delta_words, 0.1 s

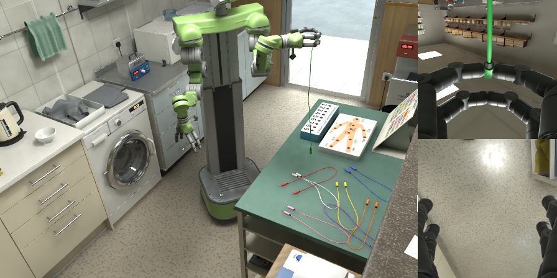R -220 1171 1637, 3 100 3, 70 0 -71, 126, tips 18 -74 147, 18 74 147, -18 74 147, -18 -74 147. L 435 626 1629, 97 -1 23, -23 0 97, 6, tips 18 12 130, 18 -10 131, -18 -6 129, -18 6 130. Base. Camera 2111, -5 57 82, 100 9 0

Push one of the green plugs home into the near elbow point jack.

R away 1t500500500i500500500m500500500r500500500 L up 1 away 2 tipaway 0 close 6t501495497i501507496m500505497r500495497 B500500500
